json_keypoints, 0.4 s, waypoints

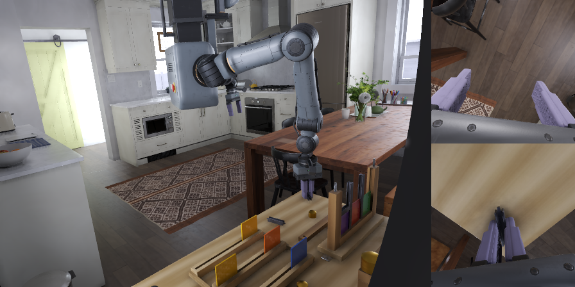R 315 -449 13, 0 0 -100, -98 22 0, 12. L 347 388 219, 10 -9 -99, -79 -61 -2, 94. Base. Camera -281 -1336 520, 26 93 -26, 95 -29 -8
{"right": {"points": [315.0, -448.8, 133.4, 330.8, -452.2, 13.4, 299.7, -445.2, 13.4]}, "left": {"points": [335.4, 399.4, 338.3, 302.1, 353.2, 218.2, 392.1, 423.0, 220.5]}, "base": [0.0, 0.0, 0.000]}

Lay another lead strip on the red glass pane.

{"right": {"points": [307.8, -556.5, 246.0, 316.1, -562.3, 126.0, 299.8, -550.6, 126.0]}, "base": [-0.1, -0.2, 0.000]}
